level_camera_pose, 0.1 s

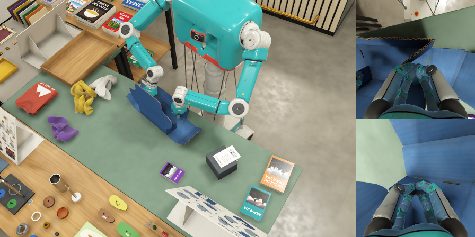R -303 1453 1114, -34 90 -28, 94 31 -15, 0, tips 0 -6 123, 7 0 122, 0 8 123, -8 0 123. L -123 1445 1021, -15 98 15, 99 15 0, 0, tips 0 6 124, 7 0 124, 0 -7 124, -8 0 124. Base. Camera 1501, -7 82 57, 100 8 0
R424863528466590472594531485000t500500500i500500500m500500500r500500500 L469861505485598515599515500000t500500500i500500500m500500500r500500500 B500500500

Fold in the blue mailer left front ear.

R424867529467591474594530485000t500525481i470499474m500468472r533499472 L469854504484597517599517501000t500499498i497500497m500504498r503500497
